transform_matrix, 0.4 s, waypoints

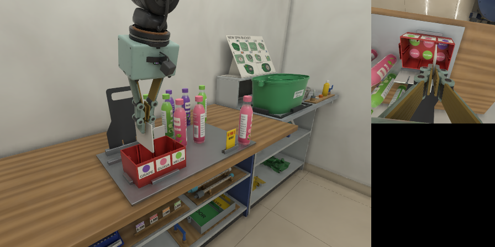R 381 -549 179, 32 0 -95, 1 100 1, 3. Camera -124 -317 383, 74 -57 -35, -62 -79 -3
matrix: -0.947 0.006 0.320 0.381 0.008 1.000 0.005 -0.549 -0.320 0.007 -0.947 0.179; gripper: 0.003

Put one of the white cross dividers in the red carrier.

matrix: -0.946 -0.002 0.324 0.382 -0.001 1.000 0.001 -0.547 -0.324 0.001 -0.946 0.141; gripper: 0.000
